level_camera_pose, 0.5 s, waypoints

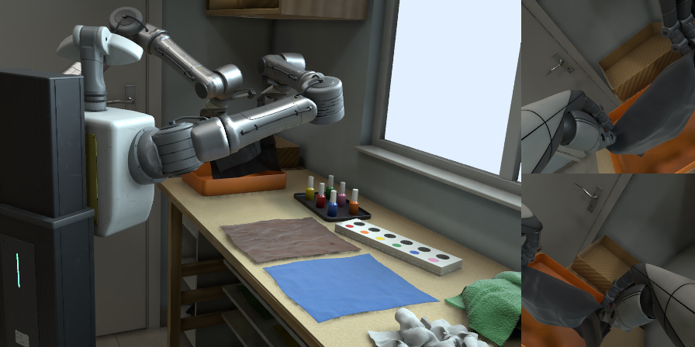R 33 307 1823, 0 100 0, -46 0 89, 0, tips 19 50 133, 24 65 134, 6 57 138, -12 55 132. L -127 350 1736, 0 100 0, 46 0 -89, 1, tips 20 -56 132, 25 -71 135, 7 -77 134, -11 -71 131. Base. Camera 517, 1 25 97, 100 -5 0
R508577706500600500454500589000t500500500i500500500m500500500r500500500 L468587684500600500546500411001t500500500i500500500m500500500r500500500 B500500500

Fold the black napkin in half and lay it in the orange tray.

R512577699500600499458501591000t501511496i500497499m500490494 L470587681500600500542500409000t500493497i499505499
